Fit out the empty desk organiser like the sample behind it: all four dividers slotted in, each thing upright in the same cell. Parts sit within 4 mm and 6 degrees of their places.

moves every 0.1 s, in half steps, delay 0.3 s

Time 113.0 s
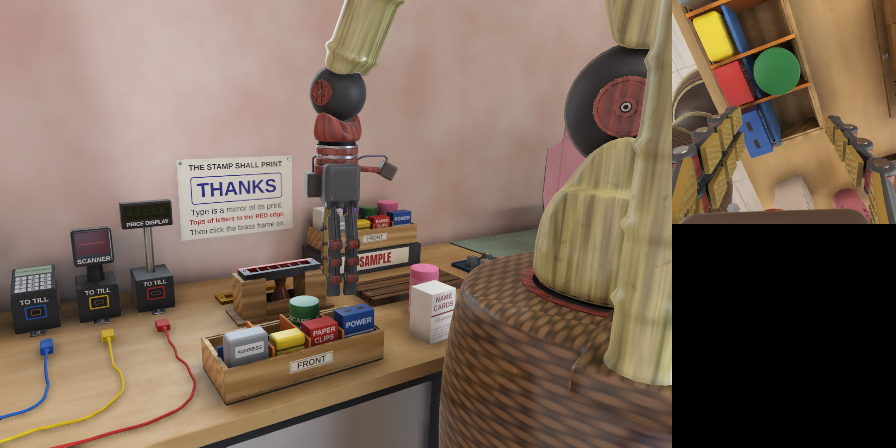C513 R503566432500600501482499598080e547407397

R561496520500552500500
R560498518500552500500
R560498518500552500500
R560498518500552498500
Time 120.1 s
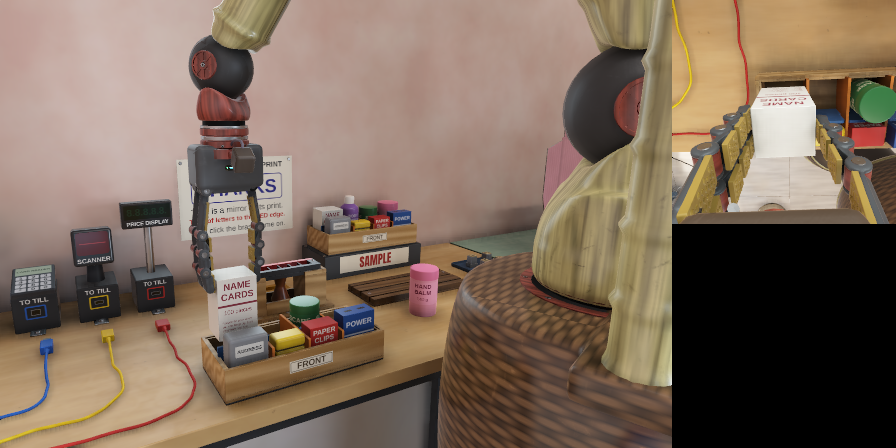C513 R465559413501600500586499550057e529410390

R502550500
R504542499
R504528499
R504514499
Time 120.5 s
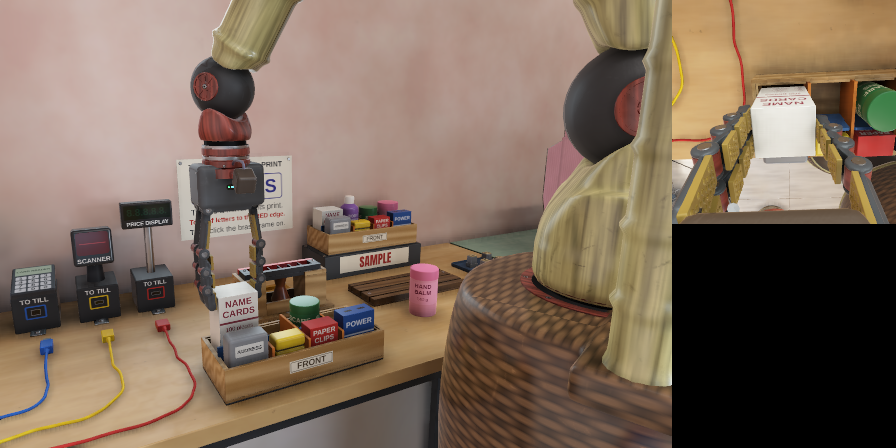C513 R465566413501600500586499550057e525414392

hold
R502498501
hold
hold
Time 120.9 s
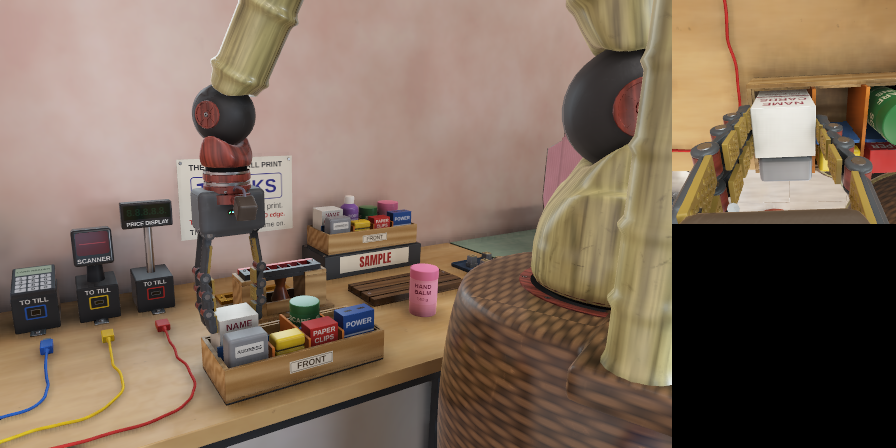C513 R465574413501600500586499550057e521417393

R502498501500500500519
hold
hold
hold
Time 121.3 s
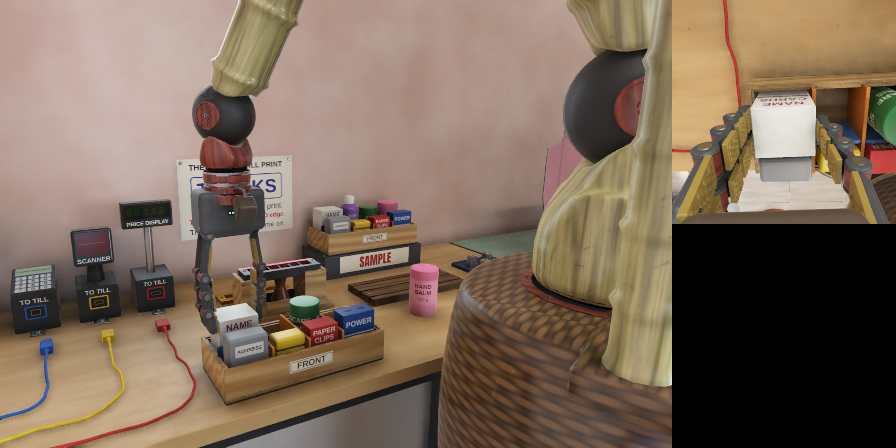C513 R465574413501600500586499550057e521418393

hold
hold
hold
hold
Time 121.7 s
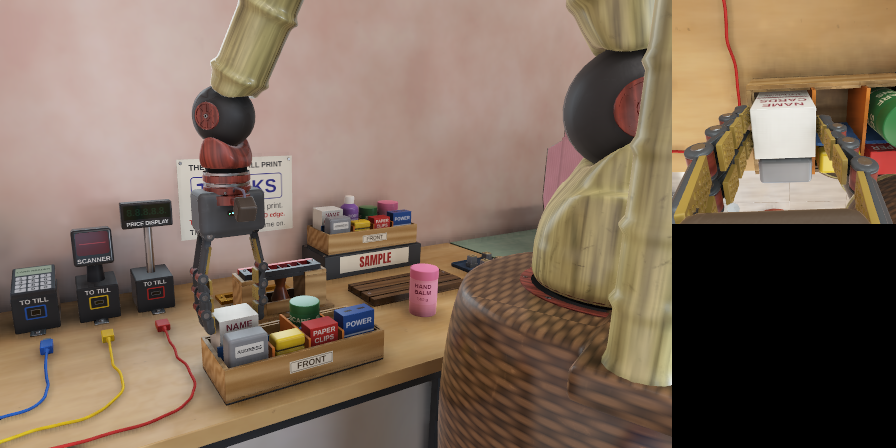C513 R465574413501600500586499550067e520418393

R504492499
R502472500
R507452502
R532448523500498502500
R566464543500494500500
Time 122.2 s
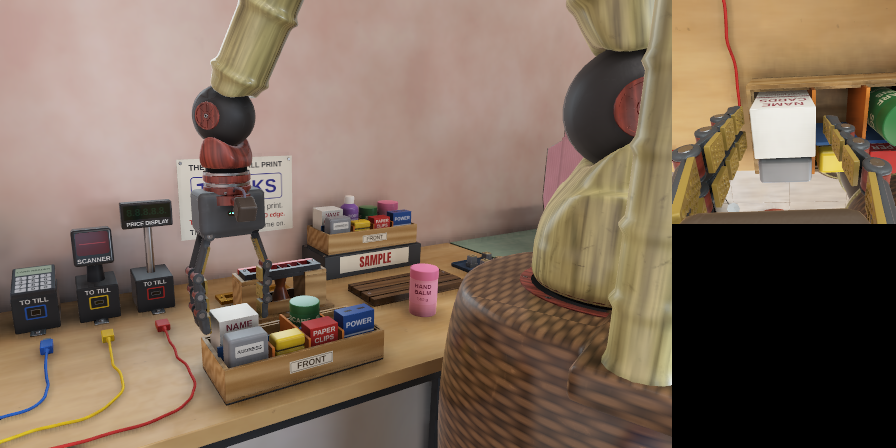C513 R465574413501600500586499550076e521418393

R588480563500486500500
R595490569500480500500
R598496571500478500500
R597498569501478498500
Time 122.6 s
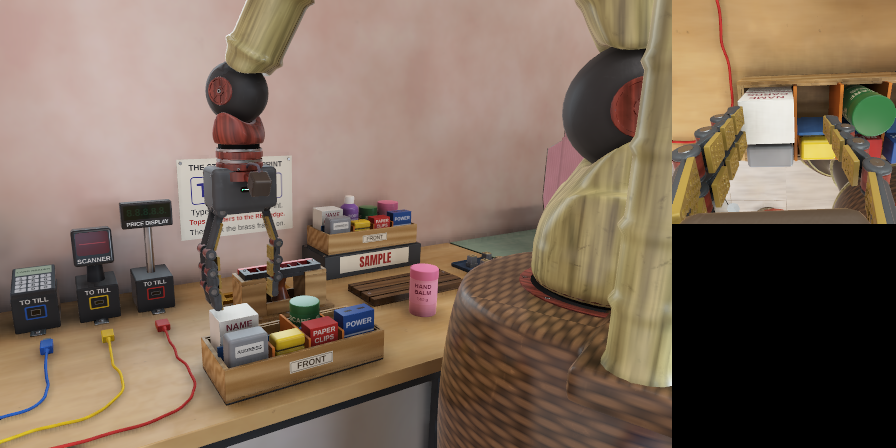C513 R471566417500600500585500552076e529412393

R597498569501476498500
R600496570501476498500
R600498570501476498500
R598498571504476499500
